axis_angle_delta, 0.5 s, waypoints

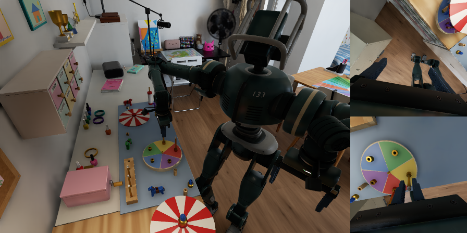R 309 -286 104, 1 0 -100, -50 -87 0, 19. L 344 303 268, 0 0 -100, 0 -100 0, 110. Base. Camera 795 296 744, -57 -58 -58, -71 70 -1

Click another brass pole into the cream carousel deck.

right position: 2.6 0.5 4.7; rotation: -0.91 0.41 -0.02 0.1; gripper: 2.6
left position: 0.0 0.0 0.0
base: 0.0 0.0 0.0
